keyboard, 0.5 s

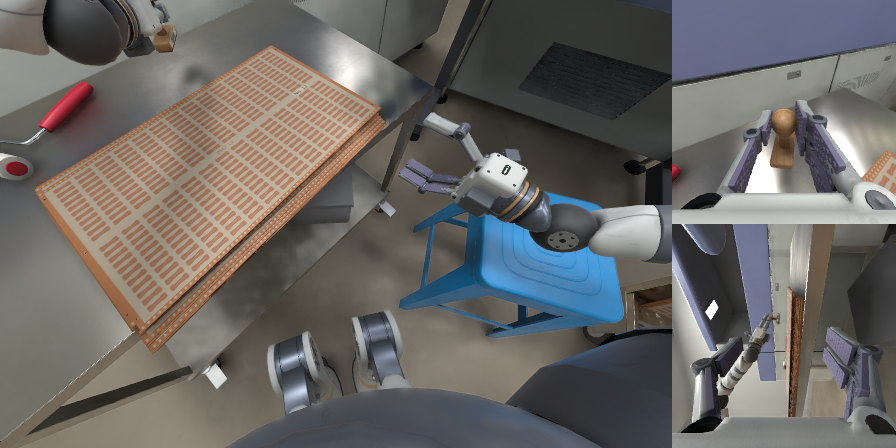R 137 294 261, -79 0 62, 0 100 0, 100. L -330 207 499, -24 30 92, 97 0 25, 28. Camera 909, 0 92 39, 100 0 0

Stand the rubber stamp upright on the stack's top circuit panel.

R> r1 L> d78 f2 s85 x9
